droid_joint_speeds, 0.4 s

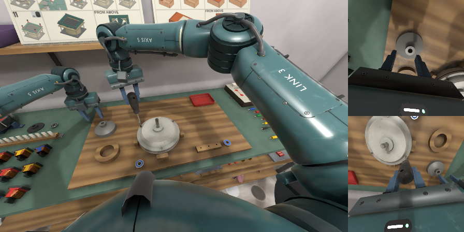R joints 109 -4 -104 58 -66 88 40, 512 61 241, 0 0 -100, -33 95 0, 33. L joints 87 37 -91 65 -91 86 -146, 584 273 120, 1 0 -100, 9 -100 0, 50. Torso joints 386. Base. Camera 109 -18 517, 70 -16 -70, -22 -98 0

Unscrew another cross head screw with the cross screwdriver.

[-0.11, 0.03, 0.19, 0.00, -0.20, 0.11, -2.13, 0.79, 0.00, 0.00, 0.00, 0.00, 0.00, 0.00, 0.00, 0.55, 0.000, 0.000, 0.000, 0.000]
